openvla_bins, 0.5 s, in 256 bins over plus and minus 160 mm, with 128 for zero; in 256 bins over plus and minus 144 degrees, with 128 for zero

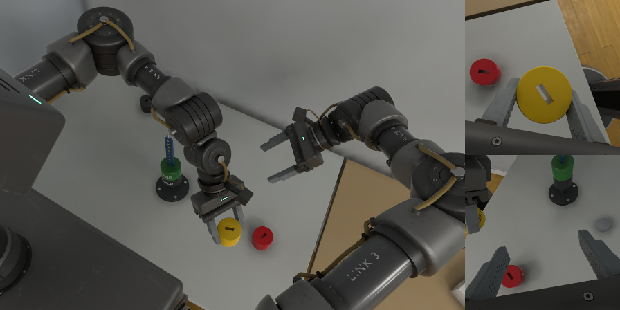R 92 18 783, -78 43 46, -13 -82 56, 84. L -10 174 731, 19 86 48, -83 41 -39, 54. Base. Camera 863, 11 -57 -81

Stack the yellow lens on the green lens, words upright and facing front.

128 128 128 128 128 128 196 111 83 118 131 112 105 104 128 128 128
